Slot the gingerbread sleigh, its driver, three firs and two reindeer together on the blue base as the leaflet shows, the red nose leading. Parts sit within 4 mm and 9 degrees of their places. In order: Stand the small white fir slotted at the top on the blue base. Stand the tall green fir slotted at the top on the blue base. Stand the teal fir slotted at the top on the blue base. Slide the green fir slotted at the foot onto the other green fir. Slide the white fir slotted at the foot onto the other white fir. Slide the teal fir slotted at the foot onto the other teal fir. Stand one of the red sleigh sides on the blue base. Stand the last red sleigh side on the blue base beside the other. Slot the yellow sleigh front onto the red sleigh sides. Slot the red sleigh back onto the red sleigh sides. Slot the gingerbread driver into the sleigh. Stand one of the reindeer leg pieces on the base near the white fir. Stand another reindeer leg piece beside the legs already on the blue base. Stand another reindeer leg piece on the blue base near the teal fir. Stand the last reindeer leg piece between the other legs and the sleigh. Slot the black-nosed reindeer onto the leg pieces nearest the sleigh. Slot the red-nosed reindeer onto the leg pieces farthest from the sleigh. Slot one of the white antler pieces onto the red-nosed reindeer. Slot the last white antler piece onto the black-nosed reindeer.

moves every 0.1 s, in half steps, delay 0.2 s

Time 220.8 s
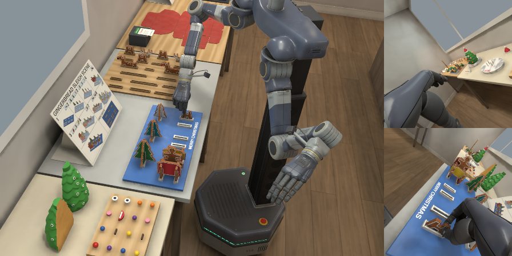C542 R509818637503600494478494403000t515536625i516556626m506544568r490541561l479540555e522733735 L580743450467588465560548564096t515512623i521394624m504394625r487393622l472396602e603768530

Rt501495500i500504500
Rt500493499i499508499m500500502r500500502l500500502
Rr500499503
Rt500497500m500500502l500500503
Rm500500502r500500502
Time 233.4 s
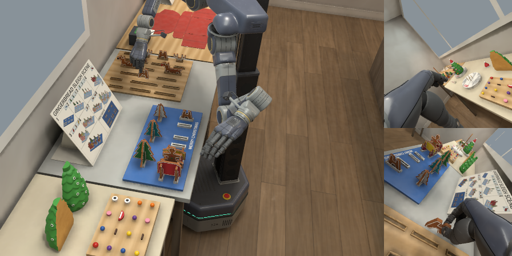C542 R456796685497600499482499402000t515538625i516556626m507544569r490540561l479540555e471711779 L532743492468588465560548564096t515512623i521394624m504394625r487393622l472396602e554768572

R566498417
R569498416499502502500
R571498415
R572500417498502504500
R575500421
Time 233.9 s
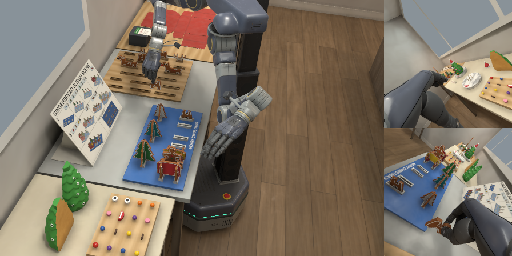C542 R473796662495600498480497402000t515538624i516556626m507544568r490541560l479540555e466743763 L532743492468588465560548564096t515512623i521394624m504394625r487393622l472396602e554769572

R575502421499502502500e492570380
R575506421e500560377
R575512421499500502500e514554380
R577520423e526546388
R571532432497500501500e532536405
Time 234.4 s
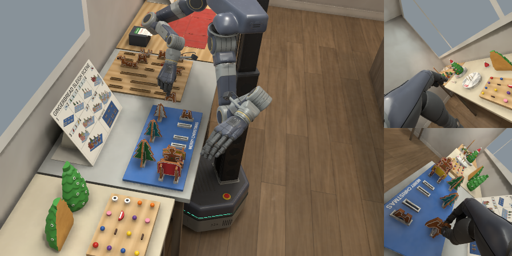C542 R493797639494600498479497402000t515538624i516556626m507544568r490541560l479540555e465762731 L532743492468588465560548564096t515512623i521394624m504394625r487393622l472396602e554769572

R557550445497502503500e533530434
R538558464
R519552486
R504538500
R501518503
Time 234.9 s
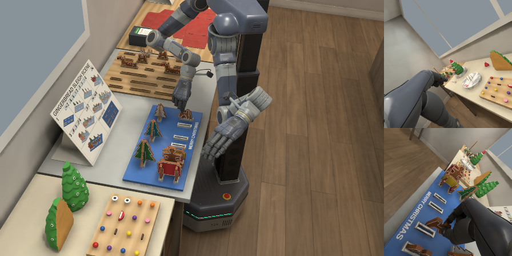C542 R508810624492600497478496403000t515538624i516556626m507544568r490541560l479540555e473770716 L532743492468588465560548564096t515512623i521394624m504394625r487393622l472396602e554769572

hold
hold
hold
hold
R498498504
hold
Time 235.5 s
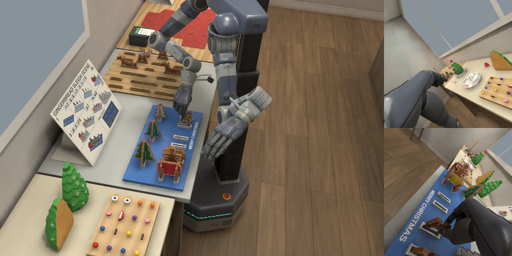C542 R508812624492600497478495403000t515538624i516556626m507544568r490541560l479540555e474770717 L532743492468588465560548564096t515512623i521394624m504394625r487393622l472396602e554769572

Rt500506499
hold
hold
hold
R501502503502500501500
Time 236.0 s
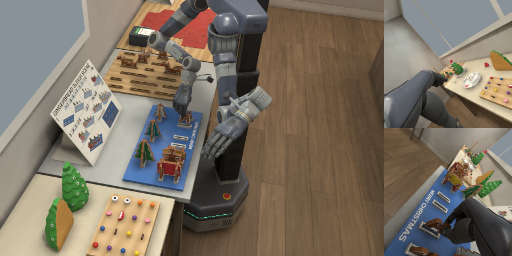C542 R508812624492600497478495403000t515538625i516556626m507544568r490541560l479540555e474770717 L532743492468588465560548564096t515512623i521394624m504394625r487393622l472396602e554769572

R500504504503498499500
R501506503503498499500
R501508503
R503510503502500501500
R503512503
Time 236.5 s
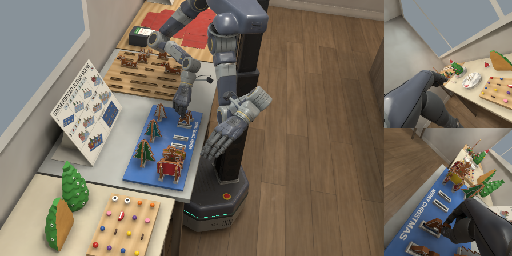C542 R508814624493600499479497402000t515538625i516556626m507544568r490541560l479540555e473770717 L532743492468588465560548564096t515512623i521394624m504394625r487393622l472396602e554769572

R506508500
R508504501
R504504502498500495500
R497506503497500490500
R492512503498500488500
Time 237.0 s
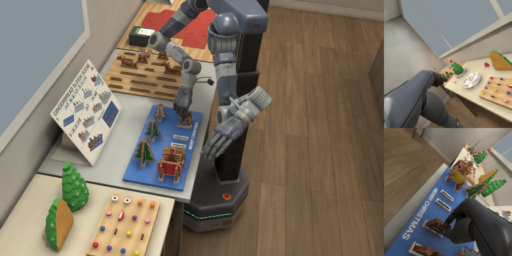C542 R509816624495600499478498402000t515538625i516556626m507544568r490541560l479540555e474771717 L532743492468588465560548564096t515512623i521394624m504394625r487393622l472396602e554769572

R490516504498500488500
R494510504497500490500
hold
hold
Rt501505499i501495499
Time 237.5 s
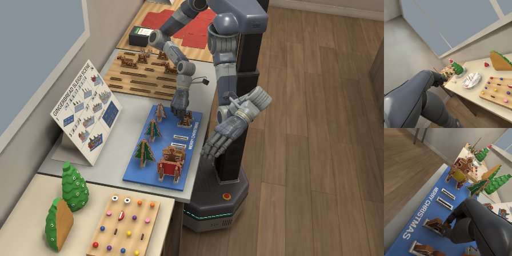C542 R507818624503600497478498402000t515538625i516556626m507544568r490541560l479540555e474771721 L532743492468588465560548564096t515512623i521394624m504394625r487393622l472396602e554769572

Rt500502500i500498500
Rt500499500i500501500
Rt500498500i500502500
Rt500496499i500503499
Rt500495500i499504500
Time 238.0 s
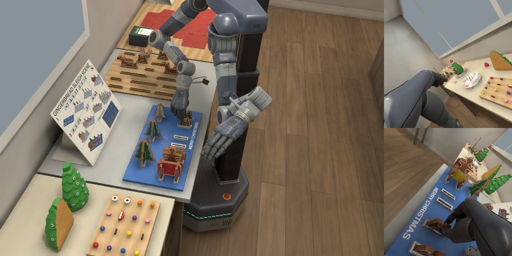C542 R507819624502600497478498402000t515536625i516558626m507544568r490541560l479540555e474771721 L532743492468588465560548564096t515512623i521394624m504394625r487393622l472396602e554769572

Rt500491499i499508499m500500502r500500502l500500502
Rt500494500i499506500r500500503
hold
Rm500500502r500500502l500500502
R501498503r499500502
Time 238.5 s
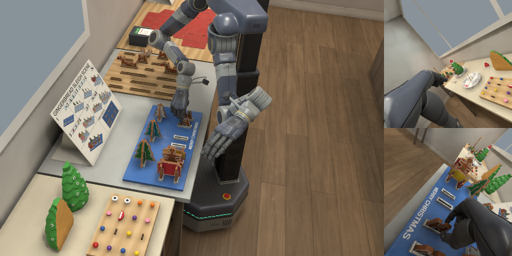C542 R507819624502600497478498402010t514529625i515565626m507544570r490541563l479540557e474771721 L532743492468588465560548564096t515512623i521394624m504394625r487393622l472396602e554769572

R501488503m499500502
R501476503m499500502r500500502l500499501e489490491
R502462501m500500502
R502454501m500500502r500499501
R501458503l501500501
R503470503
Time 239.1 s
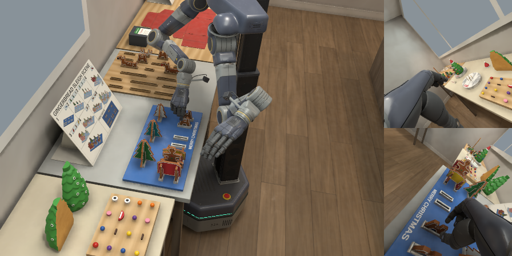C542 R507811624502600497478498402011t514528625i515565626m506543573r490541566l478539559e471769719 L532743492468588465560548564096t515512623i521394624m504394625r487393622l472396602e554769572

hold
R501496503
R501498503
hold
B499500500
B491502500
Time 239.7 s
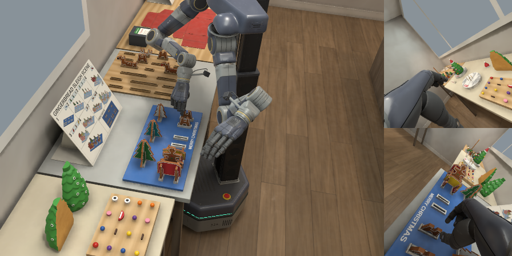C542 R507807624502600497478498402011t514528625i515565626m506543574r490540566l479539560e471768718 L532743492468588465560548564096t515512623i521394624m504394625r487393622l472396602e554769572

B477506500
B462510500
B452512500
B450512500
B455511500
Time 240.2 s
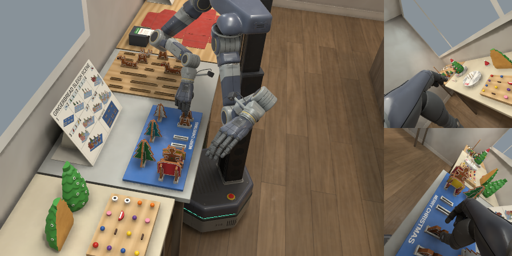C542 R518807624503600497478498402011t514528625i515565626m506543574r490540566l479539560e486768718 L543743492468588465561548564096t515512623i521394624m504394625r487393622l472396602e570768572

R490502503500500500500 B468508500
B484504500
hold
hold
hold
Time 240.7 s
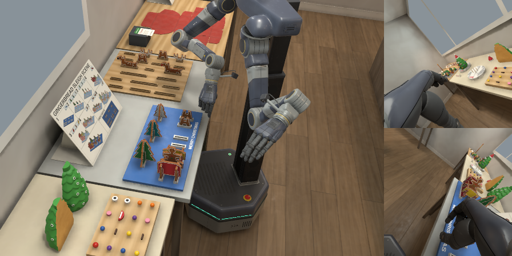C542 R539807624502600497478498402011t514528625i515565626m506543574r490540566l479539560e501768718 L564742492467588465560548564096t515512623i521394624m504394625r487393622l472396602e584769572

hold
hold
hold
hold
hold
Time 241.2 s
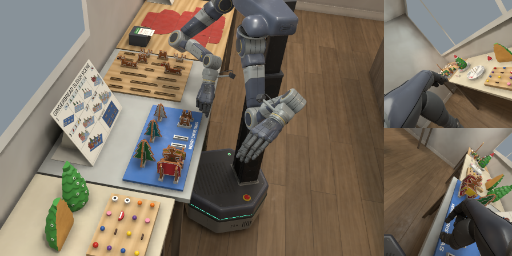C542 R537807624502600497478498402011t514528625i515565626m506543574r490540566l479539560e501768718 L562743491467588465560548564096t515512623i521394624m504394625r487393622l472396602e584769572

hold
R494488510
R487474523
R467472545
R448478565
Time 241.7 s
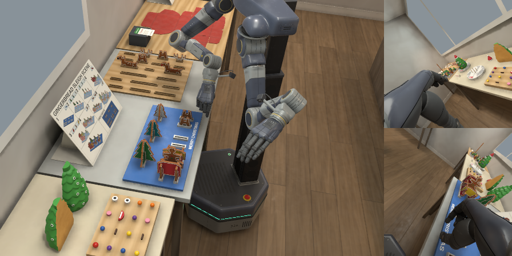C542 R536806625502600497478498402011t514528625i515565626m506543574r490540566l479539560e499767720 L562743491468588465560548564096t515512623i521394624m504394625r487393622l472396602e584769572

R434484579500498500500e474458597
R431490586502498501500e476444607
R430496588e487438611
R432500589e498430611
R432500589
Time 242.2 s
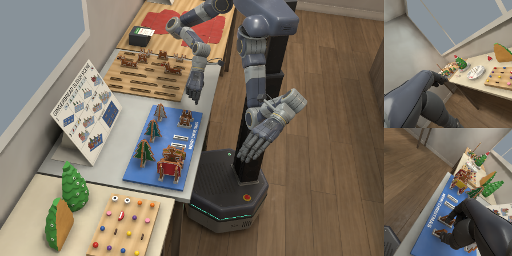C542 R520801644502600497479498402011t514528625i515565626m506543574r490540566l479539560e495755747 L562742492468588465560548564096t515512623i521394624m504394625r487393622l472396602e584768572

R433498590502498501500
R433500591
R435500592
R438500594
R443500591500498500500
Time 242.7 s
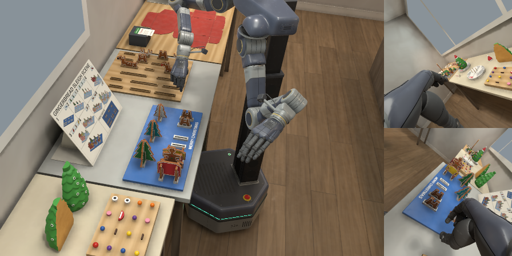C542 R501801668501600498480498402011t514528625i515565626m506543574r490540566l479539560e499731773 L562743492468588465560548564096t515512623i521394624m504394625r487393622l472396602e584769571

R450500581
R457498569e504406502
R460498566502500501500e536472528
R460500579e579534560
R460500594
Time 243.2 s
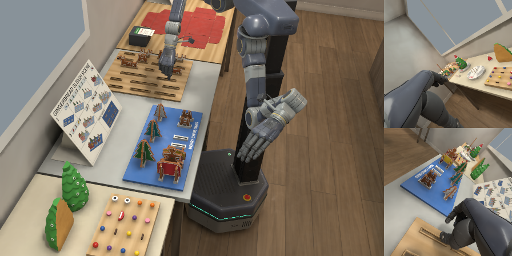C542 R487801690501600499481499402011t514528625i515565626m506543574r490540566l479539560e503705780 L562743491468588465560548564096t515512623i521394624m504394625r487393622l472396602e584769571

R461498603
R463500606
R468500606502496501500e566526523
R472500607e550514514
R477500609e547506512
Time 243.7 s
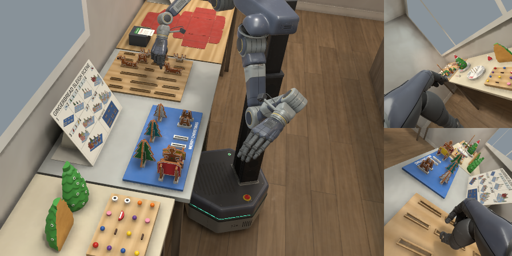C542 R475801719501600499481499402011t514528625i515565626m506543574r490540566l479539560e528718793 L562742492468588465560548564096t515512623i521394624m504394625r487393622l472396602e584768572

R485500611e542510508
R492500611e538508507
R497500613502498501500e533506505
R502504613e523504503
R505508610e519508501
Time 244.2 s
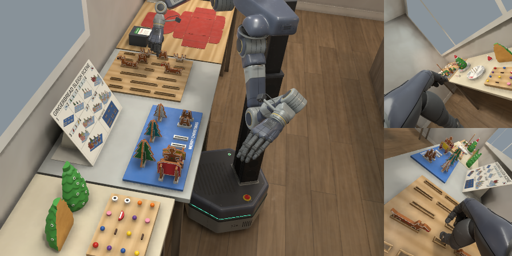C542 R471801746501600499482499402011t514528625i515565626m506543574r490540566l479539560e540720795 L562743492468588465560548564096t515512623i521394624m504394625r487393622l472396602e584769571

R506522602e507518499
R508534587e497524497
R506540559502498501500e493522495
R504538528e489520495
R503522510
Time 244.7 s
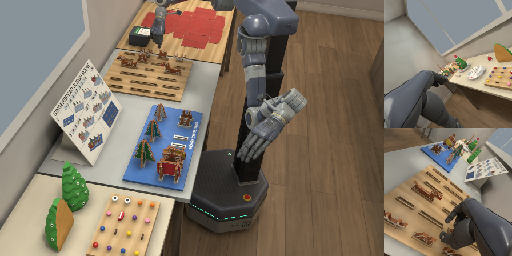C542 R472807773500600499483499402011t514528625i515565626m506543574r490540566l479539560e542725795 L562743492468588465560548564096t515512623i521394624m504394625r487393622l472396602e584768571

R502506501
hold
hold
hold
hold
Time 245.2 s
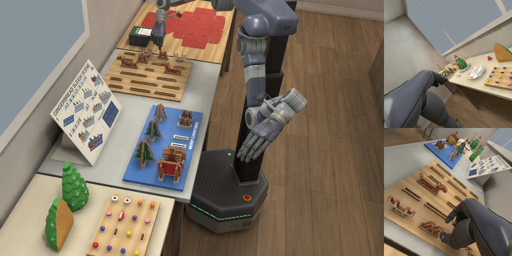C542 R472811775500600500484500401011t514528625i515565626m506543574r490540566l479539560e541727794 L562743492468588465560548564096t515512623i521394624m504394625r487393622l472396602e584769571

hold
R503500499
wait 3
R502516501
R502532501
R500538500
R500534500
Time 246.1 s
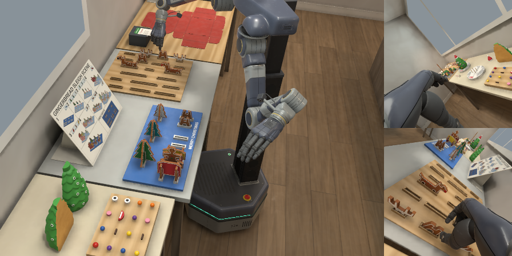C542 R473813775500600500483500401011t514528625i515565626m506543574r490540566l479539560e540729794 L562743492468588465560548564096t515512623i521394624m504394625r487393622l472396602e584769571

R503522499
hold
hold
R502498501t501506500i501495500
Rt501507500i501494500
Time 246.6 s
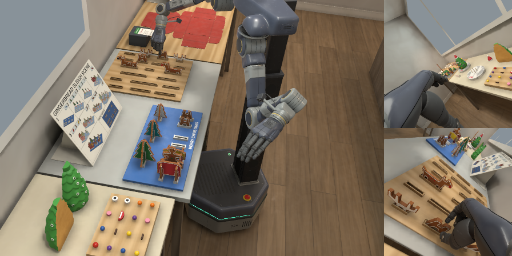C542 R473820775500600500484500401011t514528625i515565626m506543574r490540566l479539560e539732793 L562742492468588465560548564096t515512623i521394624m504394625r487393622l472396602e584769571

Ri500494500
Rt500506500i500494500
Rt500506500i501494500
Rt500506500i501494500
R502496501t500502499
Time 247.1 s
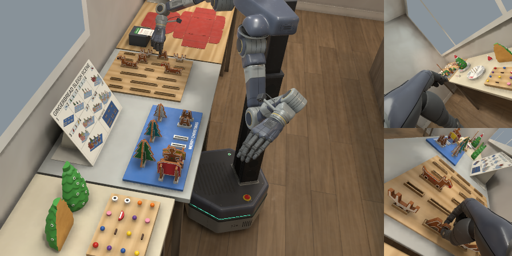C542 R473819775500600500483500401000t515537625i516557626m506543574r490540566l479539560e539732793 L562742492468588465560548564096t515512623i521394624m504394625r487393622l472396602e584769571

R502488501t500505498i501494498m500500499r500500499l500500499
R502478501i501494497m500500497r500500497l500500497e502482505
R502464501t500510498i501492498e503474508
R502452501t500509498m500500497r500500497e510470508
R503452499m500500497r500501498l500501498e508476507
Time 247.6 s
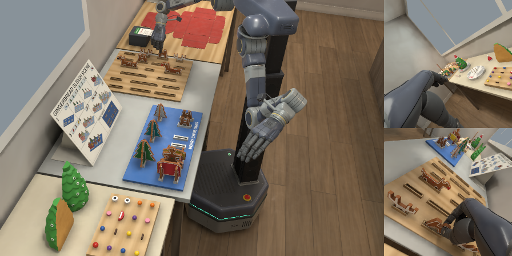C542 R473814775500600500484500401000t515538625i516556627m506543571r490540563l479539557e540729794 L562742492468588465560548564096t515512623i521394624m504394625r487393622l472396602e584768572

R503462499e509478506
R502478501
hold
hold
hold
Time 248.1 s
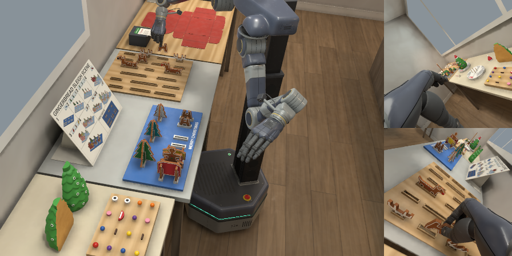C542 R473807775500600500484500401000t515538625i516555627m506543569r490541562l478540556e542724795 L562743492468588465560548564096t515512623i521394624m504394625r487393622l472396602e584769571

hold
Rt502508498r500500499
Re508524497
Re519550490
Re519560486
Re516560483
Re513560479
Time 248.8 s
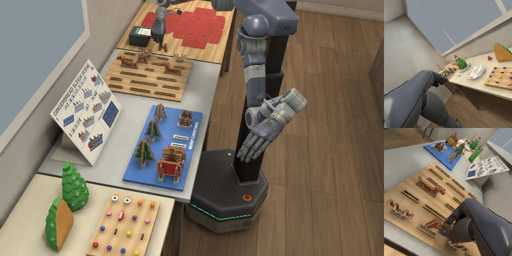C542 R473807775500600500484500401000t515538626i516555627m506543569r490541561l478540555e545733793 L562742492468588465560548564096t515512623i521394624m504394625r487393622l472396602e584768572

Re507558477
Re502558473
Re499556471
Re496554468
R500494500e493542474
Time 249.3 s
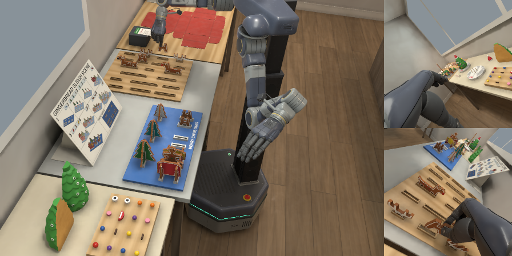C542 R473807775500600500483500401000t515538626i516555627m506543569r490541561l478540555e547749786 L562742492468588465560548564096t515512623i521394624m504394625r487393622l472396602e584769572

R501478498e496516490
R502460490
R501444470
R501442444498502499500
R499454418
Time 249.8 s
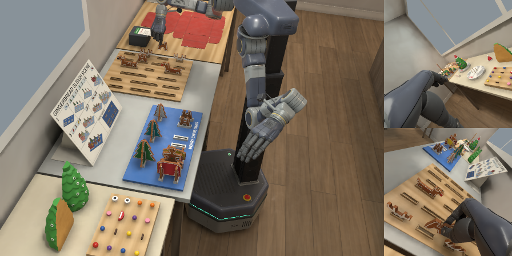C542 R472801773500600500483500401000t515538626i516555627m506543569r490541561l478540555e547753783 L562742492468588465560548564096t515512623i521394624m504394625r487393622l472396602e584769571

R498472400497502501500
R499486392
R499492392
R501496392499502502500
R502500393
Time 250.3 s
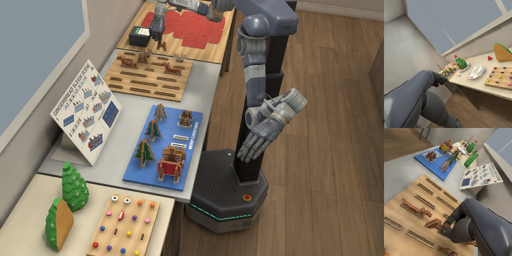C542 R472792746500600499482499402000t515538626i516555627m506543569r490541561l478540555e546759779 L562743492468588465560548564096t515512623i521394624m504394625r487393622l472396602e584769571

R505500392497502501500e485522479
R507500393e480518479
R511500394497502501500e477520476
R513498393497502501500e474520474
R515498394497502501500e470518473
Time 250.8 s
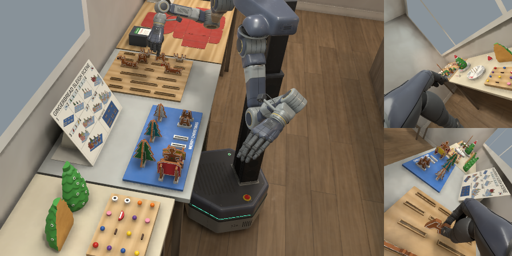C542 R472792719499600499480498402000t515538626i516555627m506543569r490541561l478540555e541765773 L562743492468588465560548564096t515512623i521394624m504394625r487393622l472396602e584769572

R515498394e464516470
R519500395497502501500e461516469
R521500396
R522498397499502502500
R525498396499502502500
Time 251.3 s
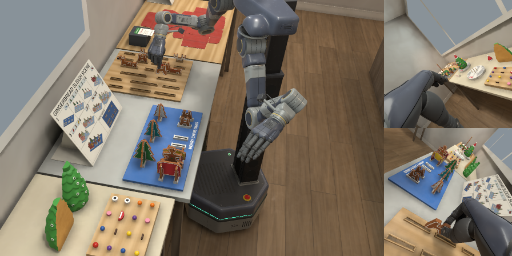C542 R476792689499600497479497402000t515538626i516555627m506543569r490541561l478540555e530770765 L562743492468588465560548564096t515512623i521394624m504394625r487393622l472396602e584769571

R529500397497502501500
R531500398
R532498399497502501500
R532498399497502503500
R534500400e451496435
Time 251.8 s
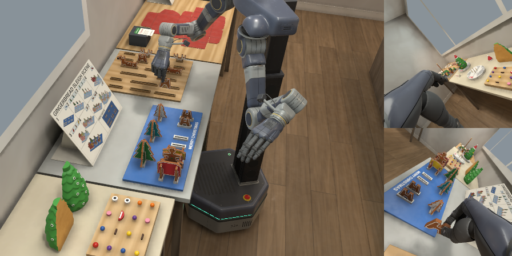C542 R483792660498600497477497403000t515538626i516555627m506543569r490541561l478540555e516772750 L562743492468588465560548564096t515512623i521394624m504394625r487393622l472396602e584769571

R536502400497502501500e451492430
R536504400497504501500e457492424
R538508401e466490419
R537514403e473488418
R536522405497502503500e481490419
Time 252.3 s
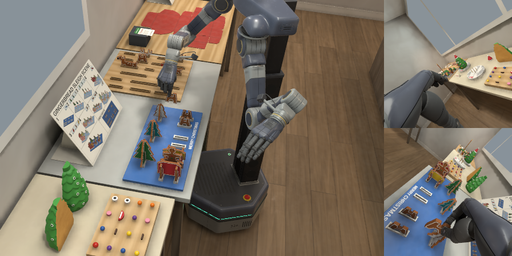C542 R492793632497600496475495403000t515538626i516555627m506543569r490541561l478540555e504770730 L562743491468588465560548564096t515512623i521394624m504394625r487393622l472396602e584769571

R538532407
R534544417497502501500
R527558433
R518564456497502501500
R508554480
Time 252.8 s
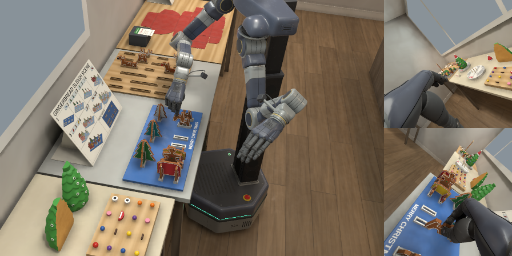C542 R502802606497600495474494404000t515538626i516555627m506543569r490541561l478540555e502769710 L562743491468588465560548564096t515512623i521394624m504394625r487393622l472396602e584769571

R502536494
R499516502
hold
hold
hold
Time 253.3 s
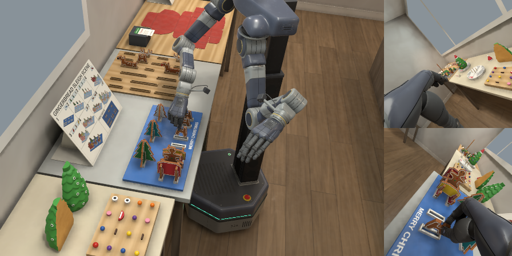C542 R504812601496600494473493404000t515538626i516555627m506543569r490541561l478540555e505770708 L562743492468588465560548564096t515512623i521394624m504394625r487393622l472396602e584769571

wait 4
R501500503
R501504503501498503500
R501506503503496503500
R501506503504496502500
R501508503
